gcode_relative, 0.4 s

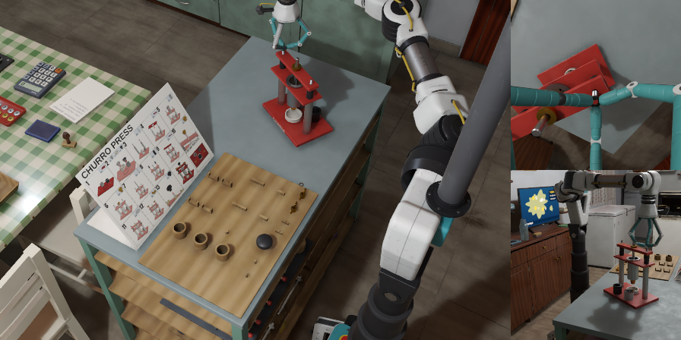R 624 -534 245, 0 0 -100, 5 -100 0, 9, tips 0 -11 167, 10 6 168, -9 5 167. Base. Camera -22 767 1461, 31 -54 -78, -87 -50 0

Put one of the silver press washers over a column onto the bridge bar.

G91 G1 X-0.2 Y0.3 Z-3.0 A0.0 B0.0 C0.0 S0.0
